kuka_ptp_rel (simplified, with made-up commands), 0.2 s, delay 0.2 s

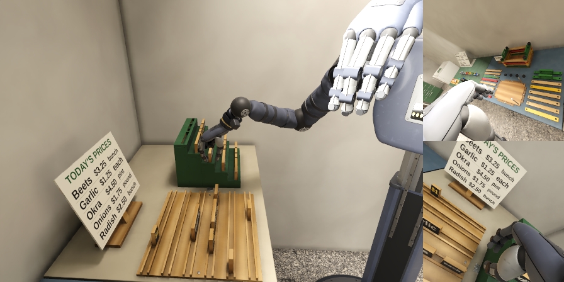R joints -31 34 47 120 29 -79 32, 310 -584 170, 1 -1 -100, 66 -75 2, 23, tips 15 28 125, 24 66 126, 6 66 126, -10 41 64, -22 40 58. L joints 118 7 -81 87 81 -97 79, 504 -69 536, 0 0 -100, -100 0 0, 96, tips 15 12 123, 21 -106 124, 4 -106 125, -13 -107 122, -28 -104 102. Torso joints 804. Base. Camera 900 52 633, -62 -67 -41, -72 69 -3

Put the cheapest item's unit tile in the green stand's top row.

R: PTP_REL {A1 0.35, A2 -1.90, A3 -4.54, A4 -2.65, A5 -4.05, A6 4.37, A7 1.79}
R: GRIP(23.1)
R: SET_ring({ring_x 0.0, ring_y -1.0, ring_z 0.5})
R: SET_little({little_x 0.9, little_y -1.1, little_z 0.5})
L: PTP_REL {A1 0.01, A2 -0.09, A3 -0.02, A4 -0.03, A5 -0.01, A6 -0.01, A7 0.04}
